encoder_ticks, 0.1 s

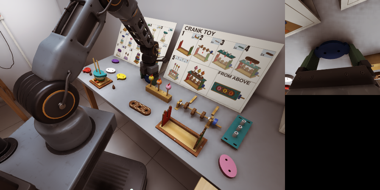R joints 19 43 99 0 38 15, 511 -152 763, -1 0 -100, -56 -83 0, 85. Torso joints 426. Base. Camera -122 -317 1227, 71 23 -67, 29 -96 -2
2260,2541,3170,2047,2485,2224,85,426,0,0,2048

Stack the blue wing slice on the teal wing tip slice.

2257,2501,3179,2047,2515,2226,82,426,0,0,2048
